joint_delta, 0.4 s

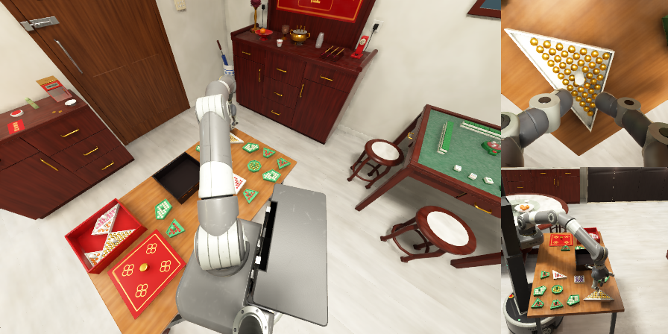R joints 68 63 -10 49 -9 83 -127, 312 -696 102, 9 4 -100, 90 42 9, 22, tips 0 -24 176, 30 125 157, 0 21 178, -30 125 157. Torso joints 751. Base. Head -76 53. Camera -42 84 812, 15 -58 -80, -97 -25 0

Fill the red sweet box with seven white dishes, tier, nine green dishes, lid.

R502524505505514462515501t500500500i500500501m500499500r500499500
